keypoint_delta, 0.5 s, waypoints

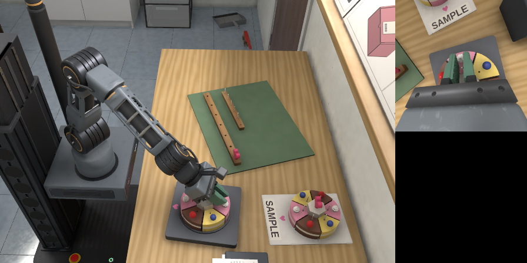R 63 906 620, 69 70 -18, -26 0 -97, 12. Base. Camera 1002, 0 72 70, 100 0 0

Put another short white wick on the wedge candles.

R500485501 B500500500
